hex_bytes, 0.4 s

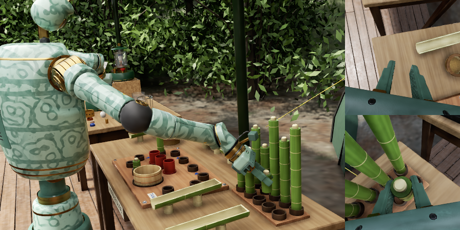R 258 531 1250, 71 69 -16, -23 1 -97, 31. L -369 372 2091, 5 88 48, 100 0 -9, 28. Base. Camera 660, -2 23 97, 100 8 0

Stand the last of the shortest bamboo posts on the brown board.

5F34CE3B7AB07FF56AFF5800800800800800800BE7800800800
